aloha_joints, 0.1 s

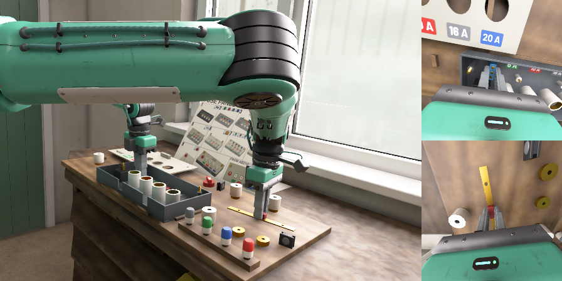R joints 100 46 -120 83 -80 68 -68, 660 -354 815, 0 0 -100, -98 -19 0, 13. L joints 92 22 -106 99 -94 74 -102, 568 40 823, 7 0 -100, 0 -100 0, 13. Torso joints 562. Base. Camera 40 -778 1145, 69 69 -21, 71 -70 8
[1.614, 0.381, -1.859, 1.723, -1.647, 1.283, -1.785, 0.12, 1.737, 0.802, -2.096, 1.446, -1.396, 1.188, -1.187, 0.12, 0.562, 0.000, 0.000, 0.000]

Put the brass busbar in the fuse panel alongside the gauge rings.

[1.615, 0.381, -1.857, 1.725, -1.646, 1.283, -1.785, 0.00, 1.737, 0.804, -2.096, 1.446, -1.397, 1.186, -1.188, 0.00, 0.562, 0.000, 0.000, 0.000]
